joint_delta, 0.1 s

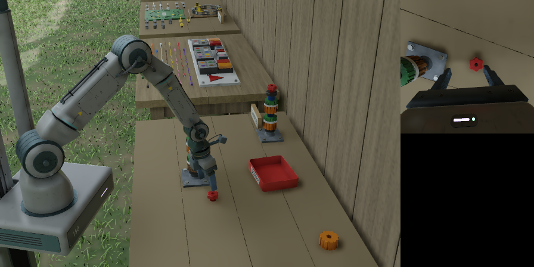R joints -44 47 -2 105 6 18 -5, 457 366 67, 13 13 -98, 68 -74 -1, 78. Torso joints 594. Base. Camera 787 -1048 1006, -21 86 -46, 97 23 -3

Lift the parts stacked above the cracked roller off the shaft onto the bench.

R488462529609497303492500 B500500500
